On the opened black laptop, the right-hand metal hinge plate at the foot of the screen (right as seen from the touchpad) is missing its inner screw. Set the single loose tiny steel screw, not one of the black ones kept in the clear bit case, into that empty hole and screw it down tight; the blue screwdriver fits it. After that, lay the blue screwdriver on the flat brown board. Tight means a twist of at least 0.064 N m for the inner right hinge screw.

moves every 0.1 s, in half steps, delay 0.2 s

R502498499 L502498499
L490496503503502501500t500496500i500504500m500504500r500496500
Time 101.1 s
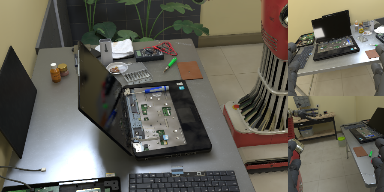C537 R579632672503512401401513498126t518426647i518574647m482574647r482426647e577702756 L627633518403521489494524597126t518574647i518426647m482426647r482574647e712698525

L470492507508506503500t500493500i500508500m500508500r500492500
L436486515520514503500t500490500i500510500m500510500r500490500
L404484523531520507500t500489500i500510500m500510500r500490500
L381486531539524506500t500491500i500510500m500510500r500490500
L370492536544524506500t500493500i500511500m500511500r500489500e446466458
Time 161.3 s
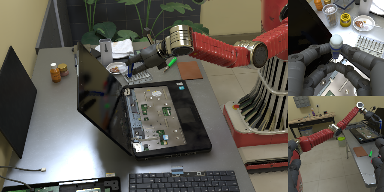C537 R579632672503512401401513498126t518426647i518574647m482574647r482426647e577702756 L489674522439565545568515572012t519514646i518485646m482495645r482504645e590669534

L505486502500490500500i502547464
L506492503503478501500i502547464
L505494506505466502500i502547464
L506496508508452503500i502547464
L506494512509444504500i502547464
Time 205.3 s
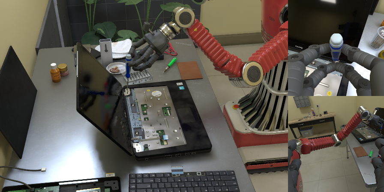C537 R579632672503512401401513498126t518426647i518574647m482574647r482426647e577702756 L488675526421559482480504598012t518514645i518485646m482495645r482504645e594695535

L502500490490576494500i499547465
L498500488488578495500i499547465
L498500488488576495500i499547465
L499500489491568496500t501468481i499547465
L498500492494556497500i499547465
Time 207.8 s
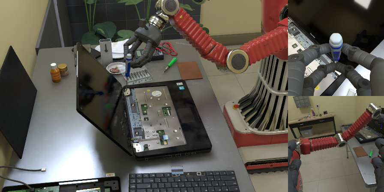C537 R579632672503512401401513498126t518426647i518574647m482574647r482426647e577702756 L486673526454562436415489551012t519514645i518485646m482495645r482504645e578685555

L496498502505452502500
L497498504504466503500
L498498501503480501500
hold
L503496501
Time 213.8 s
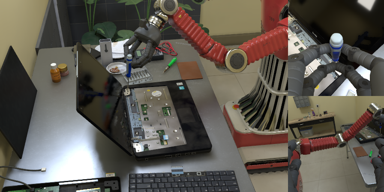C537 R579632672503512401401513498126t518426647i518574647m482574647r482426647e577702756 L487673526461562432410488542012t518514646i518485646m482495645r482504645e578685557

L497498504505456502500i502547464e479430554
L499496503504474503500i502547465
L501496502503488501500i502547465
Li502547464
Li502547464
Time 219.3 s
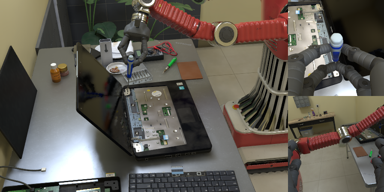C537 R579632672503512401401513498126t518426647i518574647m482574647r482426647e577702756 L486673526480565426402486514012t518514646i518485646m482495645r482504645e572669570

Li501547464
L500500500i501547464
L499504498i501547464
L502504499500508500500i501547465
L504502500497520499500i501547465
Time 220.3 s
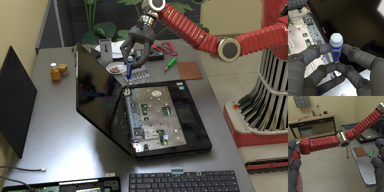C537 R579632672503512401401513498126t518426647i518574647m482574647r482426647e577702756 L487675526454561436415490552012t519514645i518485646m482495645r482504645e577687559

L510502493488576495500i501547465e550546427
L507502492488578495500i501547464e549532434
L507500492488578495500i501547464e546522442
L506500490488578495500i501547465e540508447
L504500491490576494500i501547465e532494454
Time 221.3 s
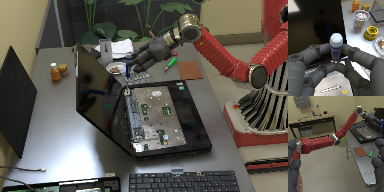C537 R579632672503512401401513498126t518426647i518574647m482574647r482426647e577702756 L488675525422561514526511596012t519514645i518485646m482495645r482504645e594692533

L498500492492558497500i502547465
L497500495494542497500i502547465
L497500495495530496500i502547465
L501494497496518497500t499468481i502547465
L502490499499506498500i502547465
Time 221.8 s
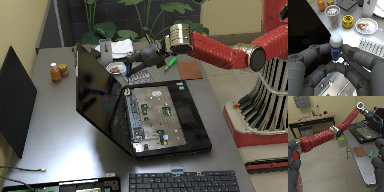C537 R579632672503512401401513498126t518426647i518574647m482574647r482426647e577702756 L488675524438565544568515572012t519514646i518485646m482495645r482504645e589671535

L503488501500492500500i502547464
L504488503503482501500i502547464
L505494502504470503500i502547464
L505494504506460503500t501468481i502547465
L506494508508450503500i502547465
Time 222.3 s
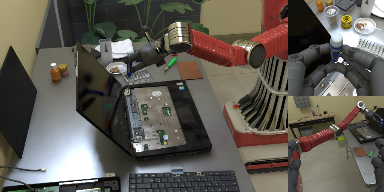C537 R579632672503512401401513498126t518426647i518574647m482574647r482426647e577702756 L488673524432564536556515581012t517514645i518485646m482495645r482504645e590676534

L506494511511436503500i502547464e515580503
L504496512512428505500i502547464e505576518
L502496512514418506500i502547464e495562530
L499494512514410506500i502547465
L498494514516402505500i502547465
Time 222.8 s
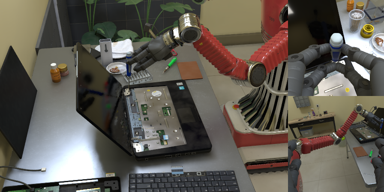C537 R579632672503512401401513498126t518426647i518574647m482574647r482426647e577702756 L488673525420560500506508600012t518514646i518485646m482495645r482504645e592695536

L494498514517394507500i502547465
L490496512517392507500i502547464
L490496512514396506500i502547464e441448585
L491494509513408504500i502547464e447428580
L493496504511422503500i502547465
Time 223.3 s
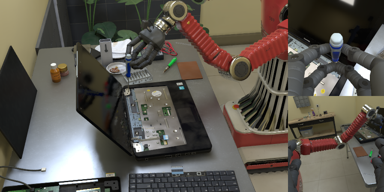C537 R579632672503512401401513498126t518426647i518574647m482574647r482426647e577702756 L487673526448561440420491560012t518514646i518485646m482495645r482504645e581692553

L493496504509436504500i502547465
L496496502506450503500i502547464
L498496501505466502500i502547464
L498498501503480501500i502547464
Li502547465
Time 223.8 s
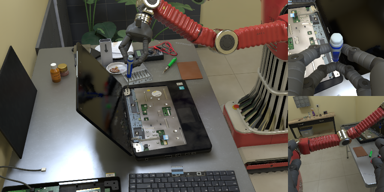C537 R579632672503512401401513498126t518426647i518574647m482574647r482426647e577702756 L486673526477564427403486518012t518514646i518485646m482495645r482504645e572673569

Li502547465
Li502547465
Li502547464
L503498501i502547464
L503502501i502547464
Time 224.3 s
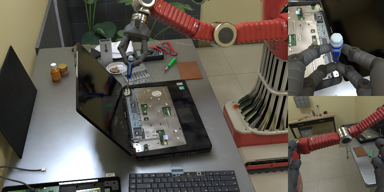C537 R579632672503512401401513498126t518426647i518574647m482574647r482426647e577702756 L486673526480565426402486514012t518514646i518485646m482495645r482504645e572670570

L503504501500506500500i502547465
L503504501499516498500i502547465
L506504499496528497500i502547465
L508504498494540497500i502547464
L510504497492554497500i502547464
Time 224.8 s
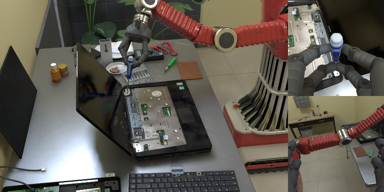C537 R579632672503512401401513498126t518426647i518574647m482574647r482426647e577702756 L486674526470564429405487528012t519514645i518485646m482495645r482504645e573678567

L509504495489568497500i502547464e542578429
L511504494488574495500i502547465e547566426
L510502493487576493500i502547465e549552429
L508502494488578495500t499468481i502547464e547540435
L507502492488576495500i502547464e545526438
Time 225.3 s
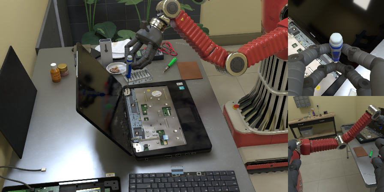C537 R579632672504512401401513498126t518426647i518574647m482574647r482426647e577702756 L487675526438559449433495574012t519514645i518485646m482495645r482504645e583695550

L506502490488576495500i502547464
L503502489488576495500i502547464
L503502489490578494500i502547464
L502502490490576494500i502547464
L498502488488578495500i502547464
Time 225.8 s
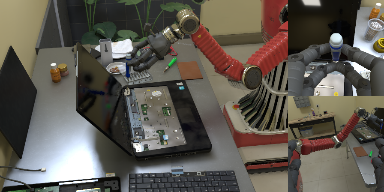C537 R579632672503512401401513498126t518426647i518574647m482574647r482426647e577702756 L488675525420560497502507600012t518514645i518485646m482495645r482504645e593698537

L498502488488576495500i502547464
L498502488488570495500i502547464
L497502490490560494500i502547464
L498502492493548495500i502547464
L499502494494536497500i502547464
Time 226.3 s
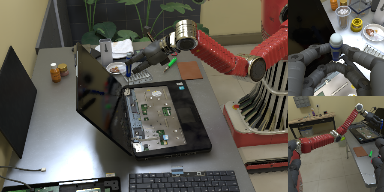C537 R579632672503512401401513498126t518426647i518574647m482574647r482426647e577702756 L488674524433564537558514580012t518514645i518485646m482495645r482504645e590681534

L500498496495522498500i502547464
L502492499i502547464
L503490501500496500500i502547464
L504488503501488502500i502547464
L504492503503474501500t501468481i502547464
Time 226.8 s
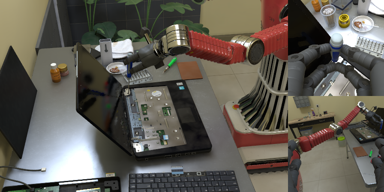C537 R579632672503512401401513498126t518426647i518574647m482574647r482426647e577702756 L488674524438566544567515572012t518514645i518485646m482495645r482504645e588669536

L504494503505462502500i501547464
L505496506508452503500i501547464
L506496511512440505500i501547464
L504496512512430505500i501547464e507578517
L504494512513422507500i501547464e496566531
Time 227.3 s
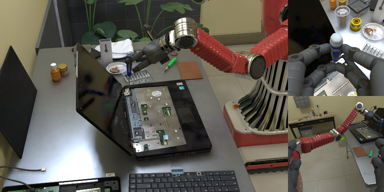C537 R579632672503512401401513498126t518426647i518574647m482574647r482426647e577702756 L488673524423562518531511595012t518514646i518485646m482495645r482504645e592687534

L502494512514414506500i501547465
L500496513516406505500i501547465
L494498514516396505500i501547464
L490496514517390507500i501547464
L490494512515394508500i501547464
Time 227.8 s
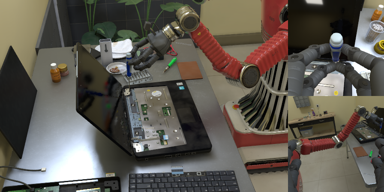C537 R579632672503512401401513498126t518426647i518574647m482574647r482426647e577702756 L488673525426559468460499592012t518514646i518485646m482495645r482504645e587698545

L491494509514402506500i501547464e445432581
L492496506511418503500i501547465
L495496503510434502500i501547465
L495496503508448503500i501547464
L496496502505462502500i501547464
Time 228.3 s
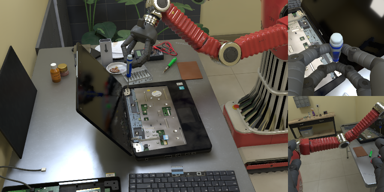C537 R579632672503512401401513498126t518426647i518574647m482574647r482426647e577702756 L486673526470564429405487529012t518514646i518485646m482495645r482504645e574681565

L498498501503476501500i501547464
L500498500501488502500i501547465
Li501547465
L503496501i502547464
Li502547464
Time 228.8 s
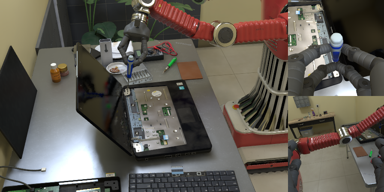C537 R579632672503512401401513498126t518426647i518574647m482574647r482426647e577702756 L486673526480565426402486514012t518514646i518485646m482495645r482504645e572670571

Li502547464
L502498499i502547465
Li502547465
L504500498i502547464
L504502498i502547464
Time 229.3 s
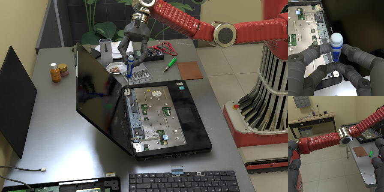C537 R579632672503512401401513498126t518426647i518574647m482574647r482426647e577702756 L486673526480565426402486514012t518514646i518485646m482495645r482504645e572671571

L502502499i502547464
L500502500i502547465
L501500502i502547465
Li502547464
Li502547464
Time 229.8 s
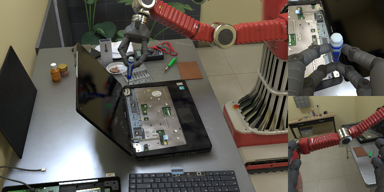C537 R579632672503512401401513498126t518426647i518574647m482574647r482426647e577702756 L486675526480565426402486514012t519514645i518485646m482495645r482504645e572672571

Li502547464
Li502547465
L502498499502502499500i502547465
L502500499500510500500i502547464
L504502498497518499500i502547464
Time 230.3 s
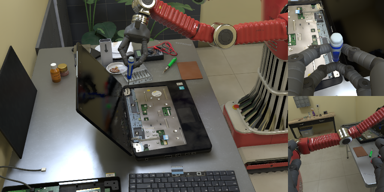C537 R579632672503512401401513498126t518426647i518574647m482574647r482426647e577702756 L486674526479565427402486515012t519514645i518485646m482495645r482504645e572672571

L504504500496528497500i502547465
L506504499495536498500i502547465
L505506497494546497500t499468481i502547465
L506506495493552495500i502547464e531564448
L504506495493556495500i502547464e534556444
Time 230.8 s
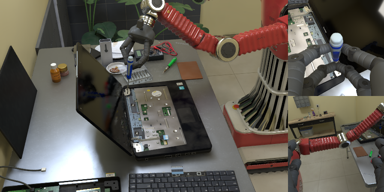C537 R579632672503512401401513498126t518426647i518574647m482574647r482426647e577702756 L486675526461562432410488541012t519514645i518485646m482495645r482504645e576686563

L506508495491556496500i502547464
L504508495491556496500i502547465
L504506495493556495500i502547465
L503506494493556495500i502547465
L503506494493556495500i502547464
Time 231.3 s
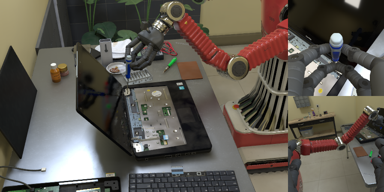C537 R579632672503512401401513498126t518426647i518574647m482574647r482426647e577702756 L487675526434559453439496579012t518514645i518485646m482495645r482504645e584698550

L503506492493554495500i502547464e531508457
L503506492493556495500i502547465
L503506492493556495500i502547465
L501506493491558496500i502547465
L500506491491556496500i502547464
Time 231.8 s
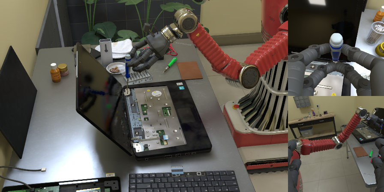C537 R579632672503512401401513498126t518426647i518574647m482574647r482426647e577702756 L487675526420559485484504599012t518514645i518485646m482495645r482504645e591699540

L498506492491556496500i502547464
L500506491492556493500i502547465
L498506492492556493500i502547465
L498506492490554494500i502547465
L498506492491554496500t500468481i502547465
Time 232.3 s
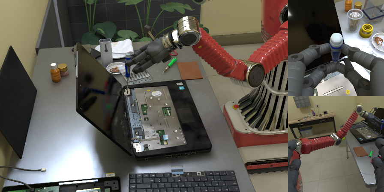C537 R579632672503512401401513498126t518426647i518574647m482574647r482426647e577702756 L487675525423561519533511594012t518514645i518485646m482495645r482504645e591691536

L498506492493546495500i502547465
L497506495494538497500i502547465
L498506496494528497500i502547465
L500506496496518497500i502546465
Li502546465
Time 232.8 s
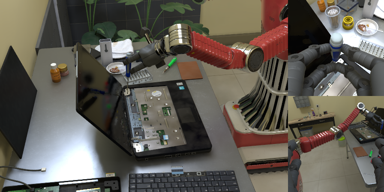C537 R579632672503512401401513498126t518426647i518574647m482574647r482426647e577702756 L487675524437565543566515573012t519514646i518486646m482495645r482504645e588673537

Li502546465
Li502546465
Li502546465
L500504500i502546465
L500500500i502546465
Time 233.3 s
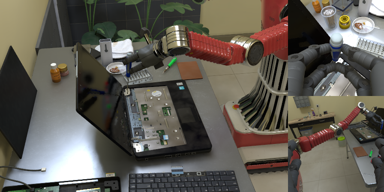C537 R579632672503512401401513498126t518426647i518574647m482574647r482426647e577702756 L487675524438565545568515572012t519514646i518486645m482495645r482504645e587670537

L502496499499502498500i502546465
L503490501i502546465
L503488501499496498500i502546465
L504488503500488500500i502546465
L505492502503478501500i502546465
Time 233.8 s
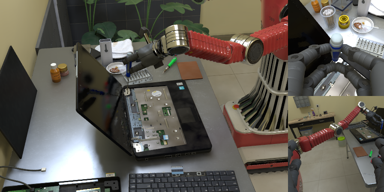C537 R579632672503512401401513498126t518426647i518574647m482574647r482426647e577702756 L487674524438566543567515573012t518514646i518486645m482495645r482504645e587668537

L504494503505464502500i502546465
L505494504506456503500i502546465
L506496508509444504500i502546465
L505496509512432505500i502546465
L504496512514420506500i502546465
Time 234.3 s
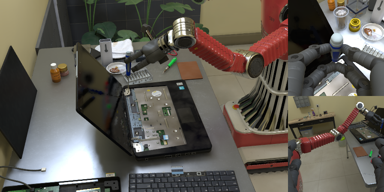C537 R579632672503512401401513498126t518426647i518574647m482574647r482426647e577702756 L488673524426563524540512591012t518514646i518486645m482495645r482504645e591686535

L500496513514412506500i502546465
L499498512514406506500i502546465
L498498513514408506500i501546465
L497498511513418507500i501546465e465494550
L497498506509438504500i501546465
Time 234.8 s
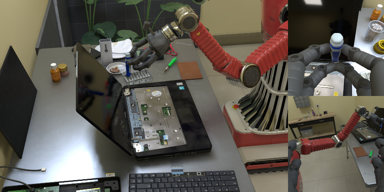C537 R579632672503512401401513498126t518426647i518574647m482574647r482426647e577702756 L487673526425559471464500593012t518514646i518486645m482495645r482504645e588697543

L497500504505458502500i501546465
L501498502504478500500i501546465
Li501546465
L503496501500498500500i501546465
Li501546465
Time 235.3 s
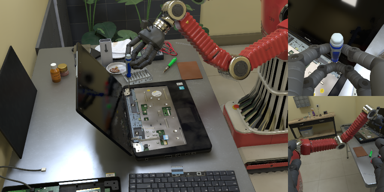C537 R579632672503512401401513498126t518426647i518574647m482574647r482426647e577702756 L487673526437560450435495576012t518514646i518486645m482495645r482504645e583695550

hold
L497496499
L490496498
L490498498
hold
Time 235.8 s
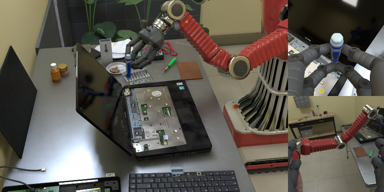C537 R579632672503512401401513498126t518426647i518574647m482574647r482426647e577702756 L486673526437560450435495576012t518514646i518486645m482495645r482504645e583694550

L500500500
L500500500
L500502500
L502502499
hold
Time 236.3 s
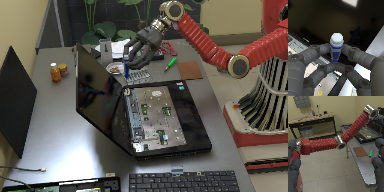C537 R579632672503512401401513498126t518426647i518574647m482574647r482426647e577702756 L485674526437560450435495576012t518514646i518486645m482495645r482504645e582694551

hold
L502500499500510500500
L502504499497520499500
L504506498495532498500
L504506498494540497500
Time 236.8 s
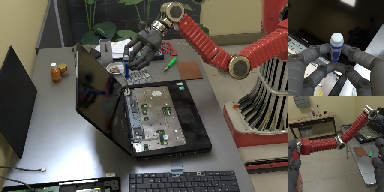C537 R579632672503512401401513498126t518426647i518574647m482574647r482426647e577702756 L485675526433559455442496581012t518514646i518486645m482495645r482504645e584695549

L503508496494546497500
L503510496494548497500e528510463
L503512496494548497500
L503512496493546495500t500467480i501545467
L500512496493546495500
